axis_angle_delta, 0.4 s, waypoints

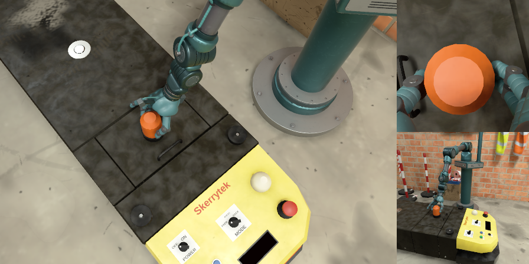R 641 385 374, 45 29 -84, 54 -84 0, 73, tips 0 -50 144, 35 82 143, 12 41 147, -12 42 147, -35 81 144. Camera 482 829 1350, 0 -40 -92, -100 -6 3

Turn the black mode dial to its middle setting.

position: -2.6 0.5 7.4; rotation: -0.02 -0.20 0.98 3.3; gripper: 9.0; thumb: 0.0 -0.6 0.0; index: 0.0 2.0 -1.4; middle: 0.0 1.2 0.0; ring: 0.0 1.0 0.0; little: 0.0 2.1 -1.4
